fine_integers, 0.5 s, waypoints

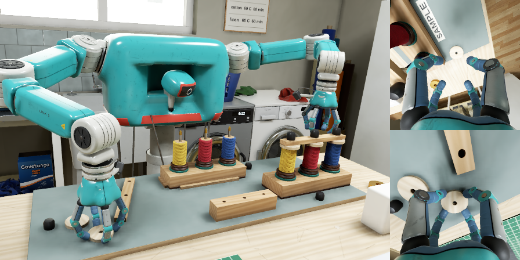R 530 -298 27, -1 0 -100, 99 16 -1, 43, tips 0 -29 122, 29 0 123, 0 27 123, -28 0 122. L 380 410 155, -1 -1 -100, -94 -35 1, 60, tips 0 37 123, 37 0 123, 0 -36 123, -37 0 123. Base. Camera 1123 -358 422, -88 39 -28, 39 92 5
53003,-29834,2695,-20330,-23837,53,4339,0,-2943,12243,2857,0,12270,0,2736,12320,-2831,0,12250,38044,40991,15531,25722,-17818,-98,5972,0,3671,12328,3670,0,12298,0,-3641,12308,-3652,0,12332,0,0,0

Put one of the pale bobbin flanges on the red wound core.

45658,-17051,13307,-20350,-23835,78,2878,0,-1037,11417,-78,0,10845,0,-406,10714,16,0,10844,38049,40980,15535,25725,-17820,-96,5926,0,3619,12355,3649,0,12292,0,-3652,12302,-3662,0,12326,17,0,-1
